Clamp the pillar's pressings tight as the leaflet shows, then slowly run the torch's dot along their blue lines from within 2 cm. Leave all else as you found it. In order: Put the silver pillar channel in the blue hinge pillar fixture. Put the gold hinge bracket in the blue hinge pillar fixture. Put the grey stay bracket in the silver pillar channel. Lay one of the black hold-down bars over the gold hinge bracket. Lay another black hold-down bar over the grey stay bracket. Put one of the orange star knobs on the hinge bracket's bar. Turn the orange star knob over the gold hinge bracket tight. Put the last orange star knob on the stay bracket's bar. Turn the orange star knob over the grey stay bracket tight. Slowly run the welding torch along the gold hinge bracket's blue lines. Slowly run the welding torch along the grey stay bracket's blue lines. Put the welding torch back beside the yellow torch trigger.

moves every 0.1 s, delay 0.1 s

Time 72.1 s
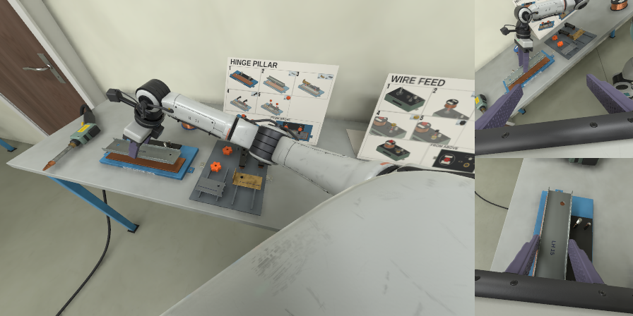C548 R406603352443581514523500597058e514568321 L398551256546557568570524433128e382568162 E469548

R500499500500500500500
hold
hold
R501500500
R501502499
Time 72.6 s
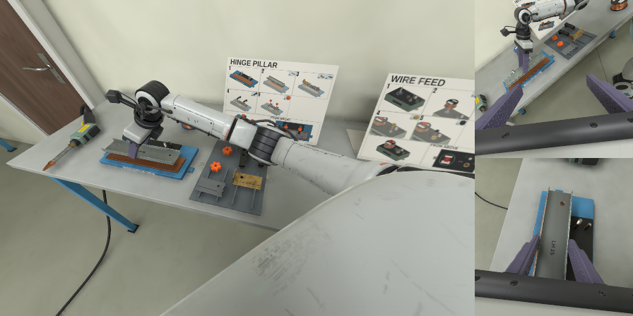C548 R406604351443581514523500597058e514568321 L398551256546557568570524433128e382568162 E469548

R501503499
R500503500
R500503500
R500504499
R500504500
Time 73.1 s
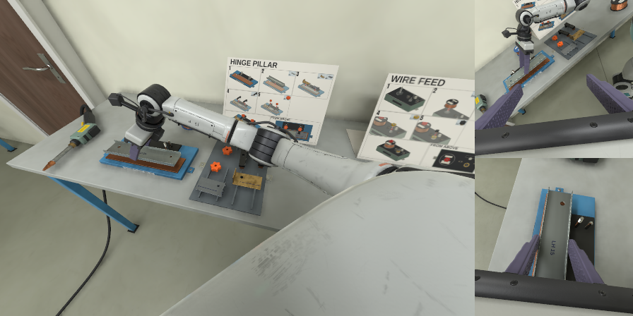C548 R406606351443581514523500597058e514569320 L398551256546557568570524433128e382568162 E469548

R501503500
R501503499
R500504500
R500505500
R501504500
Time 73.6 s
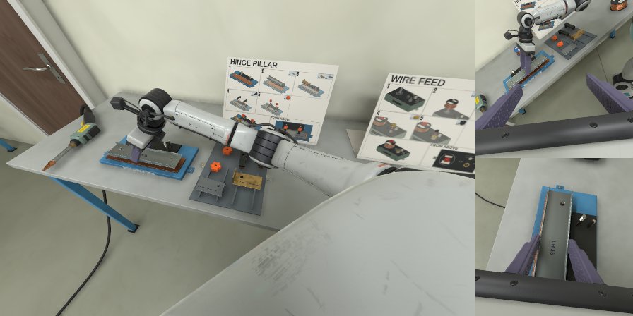C548 R406609351443581514523500597058e514570320 L398551256546557568570524433128e382568162 E469548

R501503500
R501503500
R501503500
hold
hold
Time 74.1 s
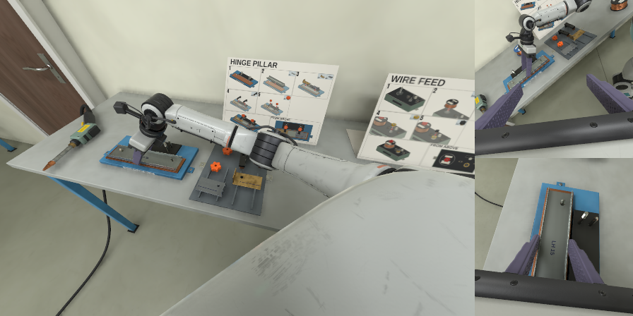C548 R406611351442581514523500597058e515572319 L398551256546557568570524433128e382568162 E469548

hold
R501500500500500500510
hold
hold
hold
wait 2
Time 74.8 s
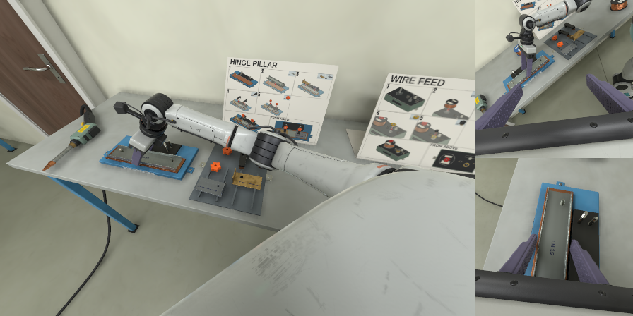C548 R406611351443581514523500597068e515572319 L398551256546557568570524433128e382568162 E469548

hold
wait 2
Le499506507
Le499511513
R500498500 L501501501500500500460e499511513
R503489499 L510506507499499500460e500507508
